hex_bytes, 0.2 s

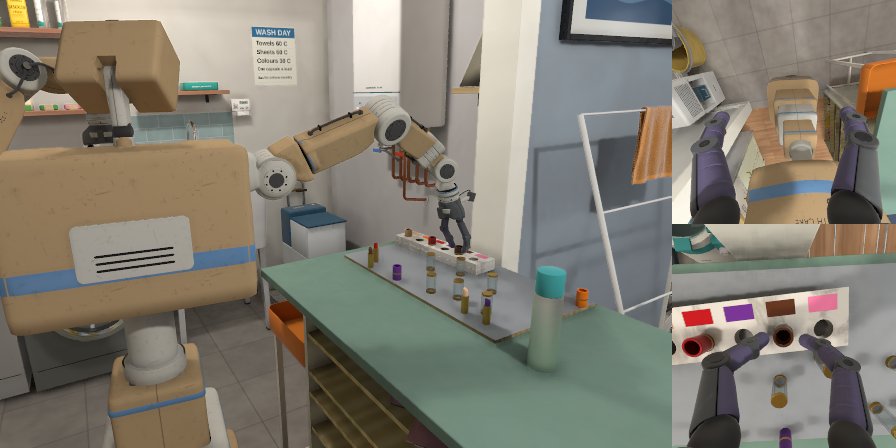R 337 434 1266, 24 97 10, 41 0 -91, 34, tips 0 -26 146, 0 25 147. L -609 216 1229, 0 100 0, 93 0 36, 126, tips 0 75 146, 0 -74 147. Base. Camera 501, -1 27 96, 100 2 0

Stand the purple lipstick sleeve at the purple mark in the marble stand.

6C481D7097C38008DAB978008008008008008007FF7FC7FF800800800000800800800800800800800800800
